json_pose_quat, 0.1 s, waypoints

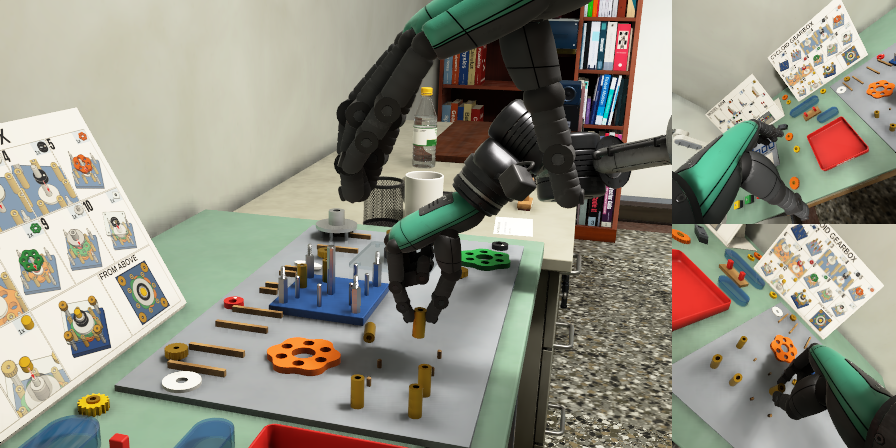R 481 -58 77, 0 0 -100, 99 10 0, 1, tips 15 34 124, 16 56 126, 6 44 64, -10 41 57, -21 41 52. L 423 293 307, 0 0 -100, -100 0 0, 96, tips 15 12 123, 21 -106 124, 4 -106 125, -13 -107 122, -28 -104 102. Base. Camera 401 732 408, 21 -94 -28, -98 -22 1
{"right": {"position": [0.481, -0.058, 0.077], "rotation": [0.001, 0.670, 0.742, 0.001], "gripper": 0.001, "thumb": [0.015, 0.034, 0.124], "index": [0.016, 0.056, 0.126], "middle": [0.006, 0.044, 0.064], "ring": [-0.010, 0.041, 0.057], "little": [-0.021, 0.041, 0.052]}, "left": {"position": [0.423, 0.293, 0.307], "rotation": [0.000, -0.707, 0.707, -0.001], "gripper": 0.096, "thumb": [0.015, 0.012, 0.123], "index": [0.021, -0.106, 0.124], "middle": [0.004, -0.106, 0.125], "ring": [-0.013, -0.107, 0.122], "little": [-0.028, -0.104, 0.102]}, "base": [0.000, 0.000, 0.000]}

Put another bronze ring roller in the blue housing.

{"right": {"position": [0.580, -0.137, 0.098], "rotation": [0.001, 0.670, 0.742, 0.002], "gripper": 0.000, "thumb": [0.017, 0.050, 0.118], "index": [0.019, 0.040, 0.119], "middle": [0.006, 0.045, 0.062], "ring": [-0.010, 0.042, 0.056], "little": [-0.021, 0.041, 0.051]}, "left": {"position": [0.423, 0.292, 0.308], "rotation": [0.000, -0.707, 0.707, 0.000]}}
